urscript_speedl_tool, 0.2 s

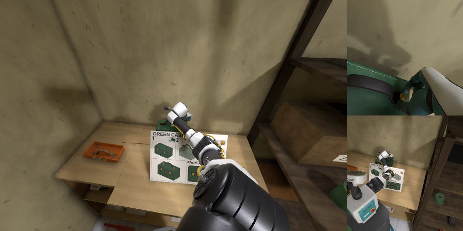R 65 623 729, -1 100 0, 40 0 92, 5, tips 15 33 124, 16 61 126, 7 44 66, -10 41 58, -21 40 53. Base. Head -54 37. Camera 1568, 0 60 80, 100 0 0

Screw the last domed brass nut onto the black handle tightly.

speedl(in_tool([0.000, 0.000, 0.000, -0.01, -0.01, 1.18]), a=5)
rq_move(255)
set_thumb([0.000, 0.000, 0.000])
set_index([0.000, 0.000, 0.000])
set_middle([0.000, 0.000, -0.008])
set_ring([0.000, 0.004, -0.006])
set_little([0.000, 0.000, 0.000])
set_base([0.000, 0.000, 0.00])
set_head([0.00, 0.00])
